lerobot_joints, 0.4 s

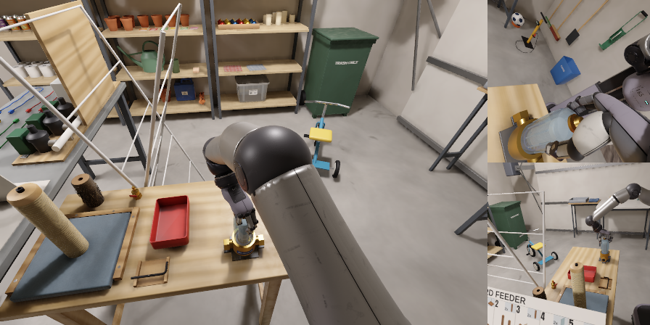R joints 125 -10 3 73 -2 -90 173, 465 -121 145, -3 -1 -100, -96 -28 4, 48, tips 13 6 104, 20 66 105, 5 67 105, -8 36 47. Torso joints 730. Base. Camera 134 -23 651, 72 -21 -66, -28 -96 0
{"j1.pos": 124.9, "j2.pos": -9.6, "j3.pos": 2.6, "j4.pos": 72.6, "j5.pos": -1.8, "j6.pos": -90.4, "j7.pos": 172.8, "grip.pos": 59, "thumb_x.pos": 12.5, "thumb_y.pos": 6.1, "thumb_z.pos": 104.4, "index_x.pos": 19.9, "index_y.pos": 66.4, "index_z.pos": 105.5, "middle_x.pos": 5.3, "middle_y.pos": 66.8, "middle_z.pos": 105.2, "ring_x.pos": -8.2, "ring_y.pos": 36.3, "ring_z.pos": 47.2, "t1.pos": 730.2, "forward.pos": 0.0, "left.pos": 0.0, "turn_left.pos": 0.0}

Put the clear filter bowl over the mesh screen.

{"j1.pos": 122.3, "j2.pos": -18.9, "j3.pos": -16.4, "j4.pos": 70.9, "j5.pos": 23.6, "j6.pos": -93.9, "j7.pos": 172.8, "grip.pos": 41, "thumb_x.pos": 14.7, "thumb_y.pos": 34.5, "thumb_z.pos": 99.3, "index_x.pos": 19.0, "index_y.pos": 57.6, "index_z.pos": 103.4, "middle_x.pos": 5.3, "middle_y.pos": 58.0, "middle_z.pos": 102.3, "ring_x.pos": -8.2, "ring_y.pos": 35.6, "ring_z.pos": 47.0, "t1.pos": 729.4, "forward.pos": -0.1, "left.pos": 0.0, "turn_left.pos": 0.0}
